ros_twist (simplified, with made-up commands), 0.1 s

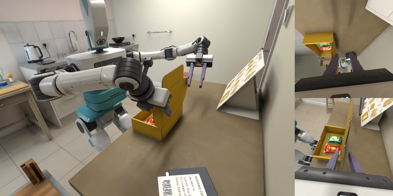R 587 -117 153, -7 64 -77, 99 10 0, 40. L 602 147 173, 18 -74 -64, 97 24 1, 44. Camera 849 -502 451, -59 67 -45, 78 63 -7

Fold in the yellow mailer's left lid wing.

right_twist: {linear: {x: -0.002, y: 0.061, z: -0.012}, angular: {x: 0.00, y: 0.00, z: 0.00}}
right_gripper: {position: 0.040}
left_twist: {linear: {x: -0.003, y: -0.001, z: 0.002}, angular: {x: 0.00, y: 0.00, z: 0.00}}
left_gripper: {position: 0.044}
